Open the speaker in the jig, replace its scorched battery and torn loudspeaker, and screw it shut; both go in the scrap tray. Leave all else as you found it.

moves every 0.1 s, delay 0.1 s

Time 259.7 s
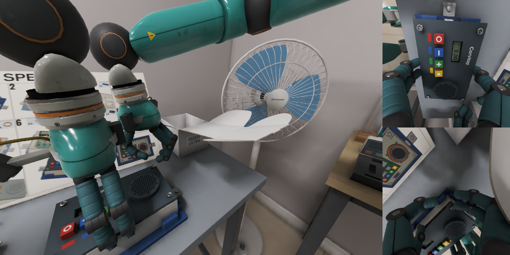C522 R476548314514599507598487489026t500478629i512521630m488521631e535467333 L467549286502600505442497581097t500559645i512445647m488445647e417473229 E454522

hold
hold
hold
hold
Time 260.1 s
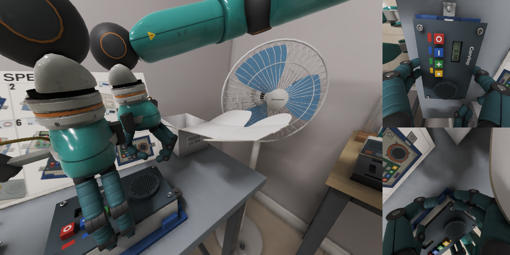C522 R476548314514599507598487489026t500478629i512521630m488521631e535467333 L467549286502600505442497581097t500559645i512445647m488445647e417473229 E454522

R499502499
R498503498
R498503498
R498502497
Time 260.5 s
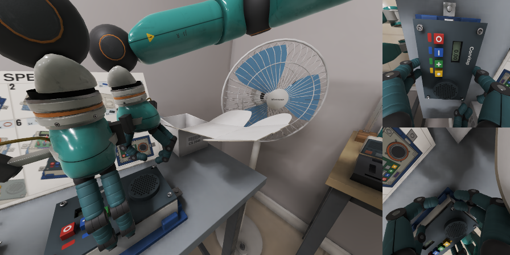C522 R476549313514599507598487489026t500478629i512521630m488521631e535467333 L467549286502600505442497581097t500559645i512445647m488445647e417473229 E454522

R498501497
R498500497
R498500498
R498500497
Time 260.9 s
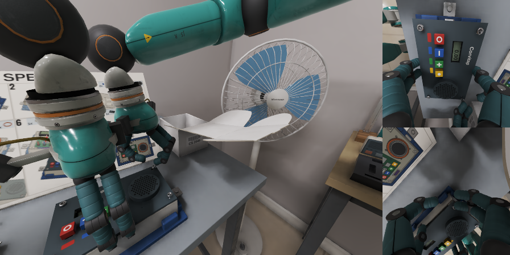C522 R475549312514599507598487489027t500478629i512521630m488521630e534468333 L467549286502600505442497581097t500559645i512445647m488445647e417473229 E454522

hold
hold
R499501497
Rm500497499
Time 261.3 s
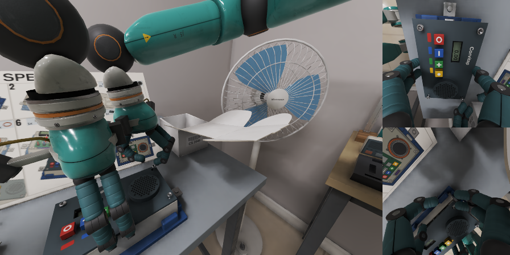C522 R475549312514599507598487489027t500478629i512521630m488523631e534468333 L467549286502600505442497581097t500559645i512445647m488445647e417473229 E454522

hold
Rm500498500
hold
R499499500
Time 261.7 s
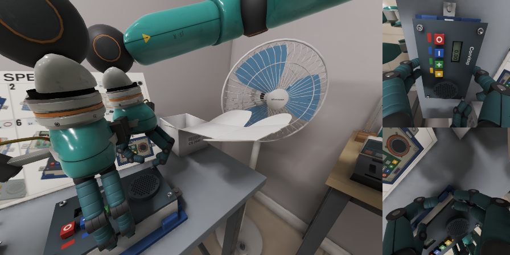C522 R474549312514599507598487489026t500478629i512521630m488521630e533468333 L467549286502600505441497581097t500559645i512445647m488445647e417473229 E454522

R499499499 L500499500501500499500
R499499498
R499499498
L500499500501500499500
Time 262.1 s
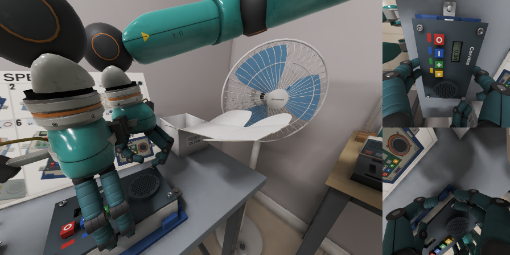C522 R474549311514599507598487489026t500478629i512521630m488521631e533468333 L467549286503600506441497581097t500559645i512445647m488445647e417473228 E454522

Rm500501500 L500499500
R500500500 L500499500
hold
hold
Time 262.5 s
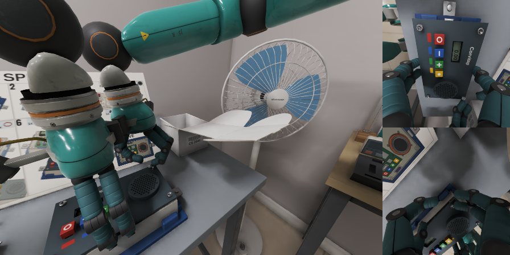C522 R474549311514599507598487489026t500478629i512521630m488521631e533467333 L467549286504600507441497581097t500559645i512445647m488445647e417473228 E454522

hold
Rm500499500
hold
hold
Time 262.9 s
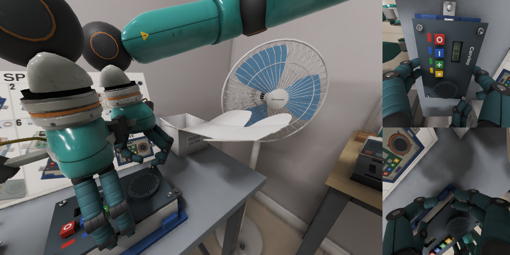C522 R474549311514599507598487489026t500478629i512521630m488521631e533467333 L467549286504600507441497581097t500559645i512445647m488445647e417473228 E454522

hold
R501501500 L501501500499500500500
R501502500 L501502501498500500500
R501503500 L501502501497501500500
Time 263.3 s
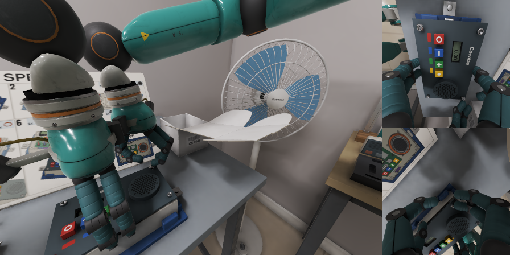C522 R474549311514599507598487489026t500478629i512521630m488521631e533468333 L467549286503600506441498581097t500559645i512445647m488445647e417473228 E454522

R501502501
R501502501 L500501500498500500500
L500502500
R501501500 L500502501499500500500
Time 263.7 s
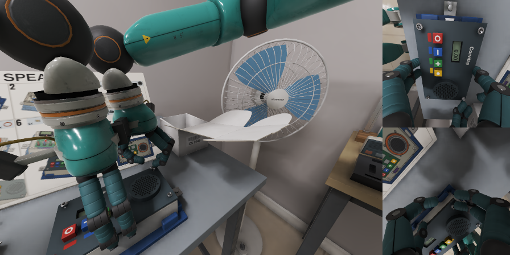C522 R475550311514599507598487489026t500478629i512521630m488521631e533468333 L467550286503600502442500581097t500559645i512445647m488445647e418474230 E454522

L500501500499500500500
hold
hold
hold
hold
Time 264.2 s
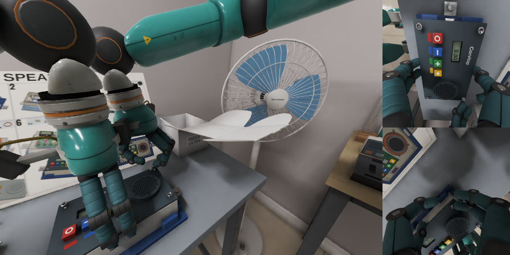C522 R475550311514599507598487489026t500478629i512521630m488521631e533468333 L467550287503600501442501581097t500559645i512445647m488445647e419474230 E454522

hold
hold
R502498500500504501500
R504497500501508502500
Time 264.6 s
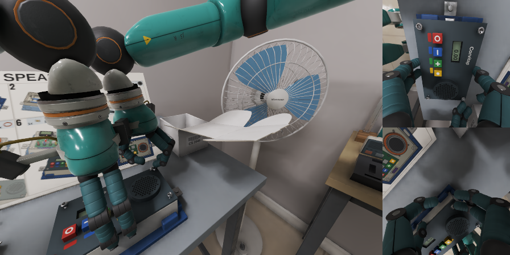C522 R475550311514599507598487488026t500478629i512521630m488521631e533468333 L467550286503600501442501581097t500559645i512445647m488445647e419474230 E454522

R506498498502510502500 L500501500499500500500
R507500495502510502500 L500501500499500501500t500454494m500531497
R506500494501509503500
R505501494501508503500 L500501500
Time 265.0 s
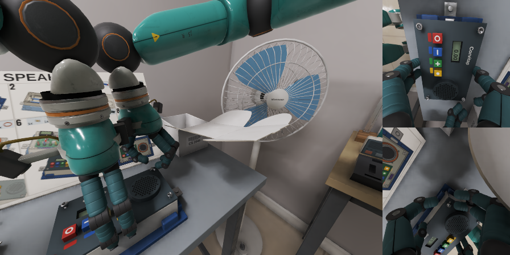C522 R477549310512599507596491474026t500478629i512521630m488521631e536468334 L467550287502600500442501581097t500559645i512445647m488445647e419474231 E454522

R503502495501506501500
R501502497501503500500 L500501500499500500500
R500501499
hold
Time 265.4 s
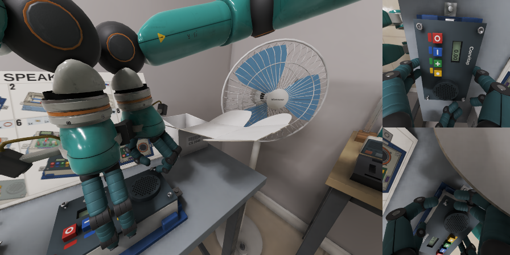C522 R478550308510599508594493467026t500478629i512521630m488521631e538468334 L467550287502600500442501581097t500559645i512445647m488445646e420474231 E454522

L500501500500500500500
hold
R500500500t500504500i500496500m500496500
Rt500505500m500495500
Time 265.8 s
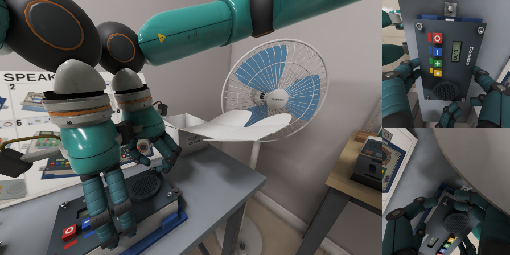C522 R478550308510599508594493467026t500478629i512521630m488521631e537468334 L467550287502600500442501581097t500559645i512445647m488445646e420474231 E454522

R500501499i500496500m500495500
Rt500503500i500496500
Rt500500499i500499500m500498499
Rt500507495i500493497m500493496
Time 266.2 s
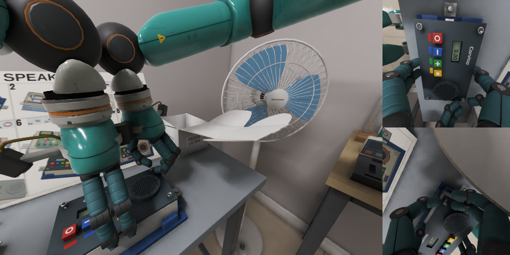C522 R478550308510599508594493467016t500483629i512516630m488515631e537468334 L467550287502600500442501581097t500559645i512445647m488445646e420474231 E454522

Rt500501499i500499499m500498499
Rt500507497i500493498m500494498
Rt500498503i500502502m500503502
Ri500502502
hold
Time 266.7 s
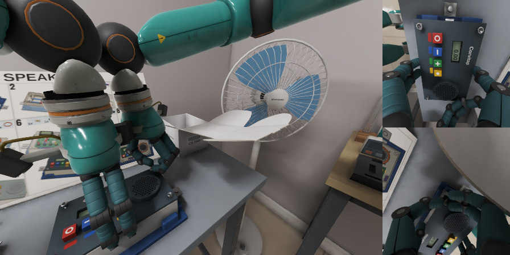C522 R478550308510599508594493467006t500488627i512511629m488511629e537468334 L467550287502600500442501581097t500559645i512445647m488445646e420474231 E454522

hold
R499500500499500501500
R499501499499500502500
hold
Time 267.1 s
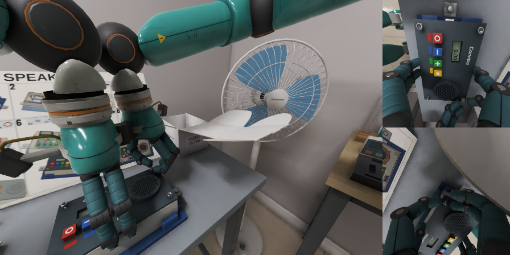C522 R478550308510599507594493467013t500484629i512514630m488514630e538468334 L467550287502600500442501581097t500559645i512445647m488445646e420474231 E454522

hold
hold
hold
hold
R500500499
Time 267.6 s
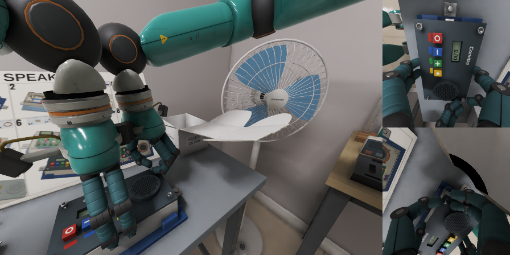C522 R478550308509599507594494467013t500484629i512514630m488514630e538468334 L467550287502600500442501581097t500559645i512445647m488445646e420474231 E454522

hold
hold
hold
hold
Rt500506500i500495500m500495500
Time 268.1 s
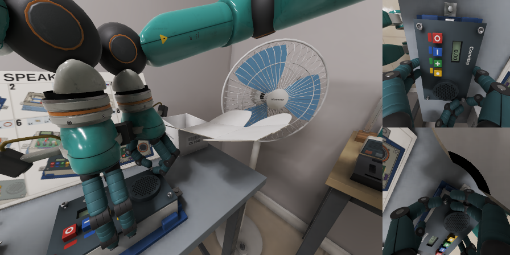C522 R478550307509599507594494467013t500484629i512514630m488514630e538468334 L467550287502600500442501581097t500559645i512445647m488445646e420474231 E454522

hold
Ri500495500
Rt500501500i500495500m500495500
Rt500498500i500495500m500495500
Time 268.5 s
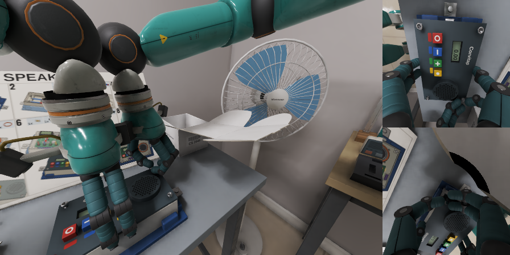C522 R478550307509599507594494467004t500489630i512510631m488510630e538468334 L467550287502600500442501581097t500559645i512445647m488445646e420474231 E454522

Ri500495500m500495500
Rt500502498i500500499m500500499
Rt500506497i500499498m500499498
Rt500508495i500497497m500497497
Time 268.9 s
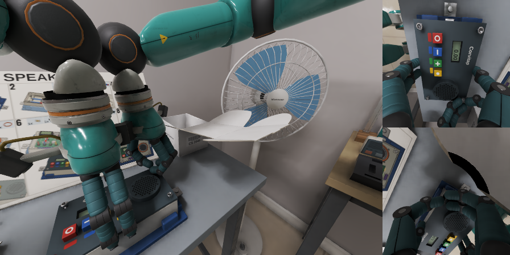C522 R478550307509599507594494467001t500488630i512505630m488507631e538468334 L467550287502600500442501581097t500559645i512445647m488445646e420474231 E454522

Rm500495497
Rt500504498i500498499m500496498
Rt500502499i500501501m500497499
hold
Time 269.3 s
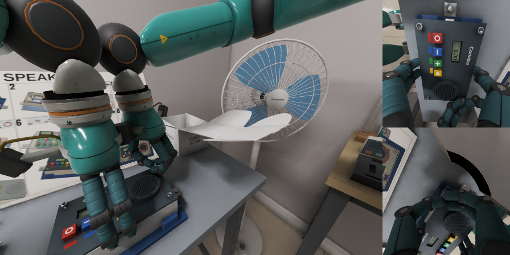C522 R478550308509599507594494467000t500491628i512503628m488508630e538468334 L467550287502600500442501581097t500559645i512445647m488445646e420474231 E454522

Rt500502499
hold
hold
R500499501
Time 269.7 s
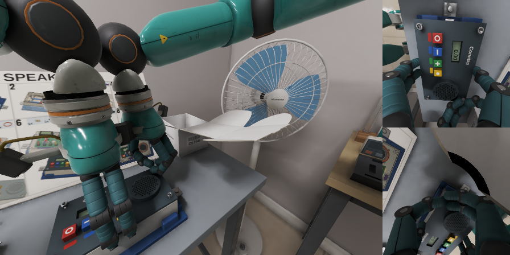C522 R478550308509599507594494467000t500491629i512504629m488508630e538468334 L467550287502600500442501581097t500559645i512445647m488445646e420474231 E454522

R501498502
R502498503
R502498502
R502499502500501499500t500502499i500499500
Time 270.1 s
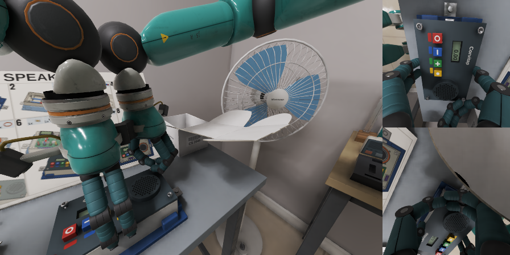C522 R479550308509599507594494467000t500492628i512504629m488507630e539468334 L467550287502600500442501581097t500559645i512445647m488445646e420474231 E454522

R502499502t500502499m500497499
Rt500503499i500498499m500497499
Rt500503499i500497499m500497499
Rt500504498m500497499
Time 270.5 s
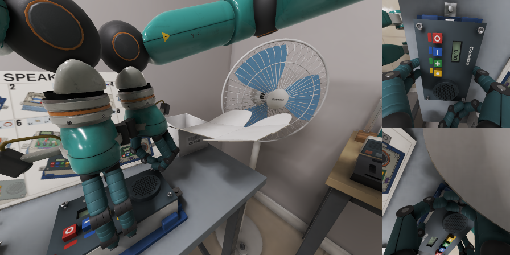C522 R479549309510599507594493466000t500494627i512504629m488505629e539468334 L467550287502600500442501581097t500559645i512445647m488445646e420474231 E454522

Rt500504498i500497499m500496499
Ri500497498m500496498
R499500500500499501500t500500499i500500499m500500499
R498500499500498501500t500494501i500507501m500506501
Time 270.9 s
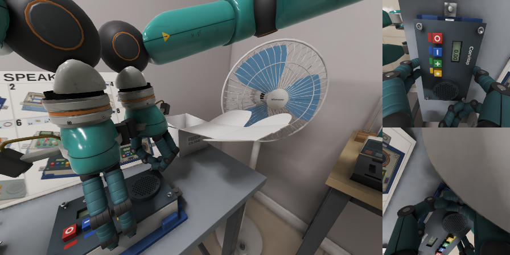C522 R479549309510599507594493466000t500495627i512503629m488504629e539468334 L467550287502600500441501581097t500559645i512445647m488445646e420474231 E454522

R498500499500498501500t500490502i500511502m500510501
R497501498499499501500t500491502i500510502
R497501498499499501500m500506501
R497502498499498501500
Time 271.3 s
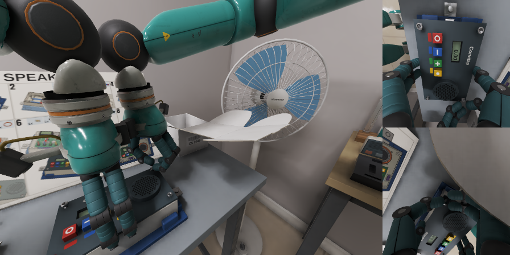C522 R479549308508599507595495469008t500487629i512512630m488512630e539468334 L467550287502600500442501581097t500559645i512445647m488445646e420474231 E454522

R497503498
R497503498
R498502499
hold
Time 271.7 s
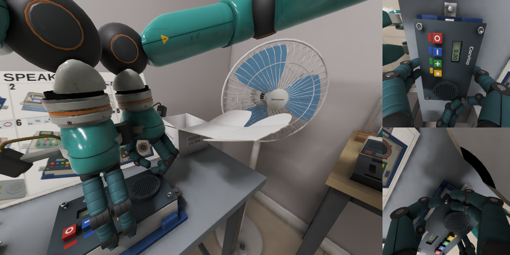C522 R477550307507600506595495470013t500485629i512514631m488514630e538469334 L467550287502600500442501581097t500559645i512445647m488445646e420474231 E454522

R500501499
hold
hold
hold
hold
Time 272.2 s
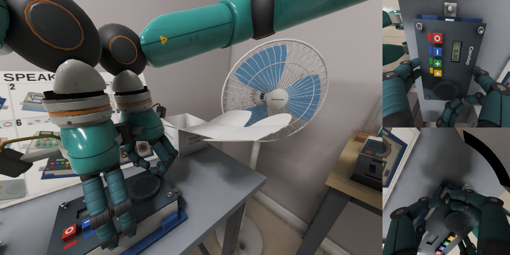C522 R477551307507600506595495470013t500485629i512514631m488514630e538469334 L467550287502600500442501581097t500559645i512445647m488445646e420474231 E454522

hold
R500501500
Rt500499501
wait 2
R501501501
Rm500501501
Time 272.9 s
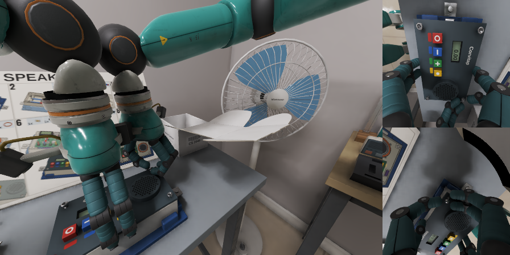C522 R477551307507600506595495470013t500485629i512514631m488514630e538469334 L467550287502600500442501581097t500559645i512445647m488445646e420474231 E454522

R502501501
hold
R501501501500500500500
hold
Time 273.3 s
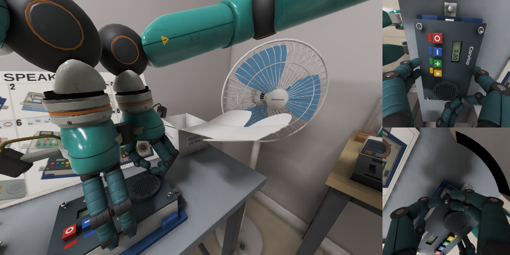C522 R477551307507600506595495470013t500484629i512514631m488514630e539469334 L467550287502600500442501581097t500559645i512445647m488445646e420474231 E454522

Rt500504501i500496500m500496501
R500501501500500500500t500505500i500495500m500495500
Ri500495500m500495500
Rt500504500i500495500m500495500
